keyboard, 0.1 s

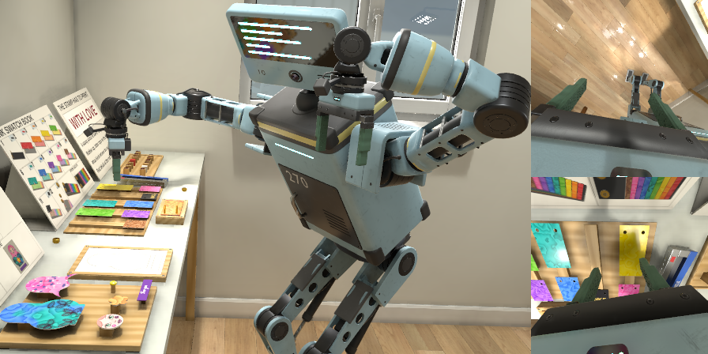R -445 507 1673, 0 100 -1, -29 1 96, 68. L 166 244 1053, 0 100 0, -57 0 83, 110. Base. Camera 1378, 2 28 96, 100 -7 0

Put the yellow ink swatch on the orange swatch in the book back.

R> a7 f8 w6 e3 z3
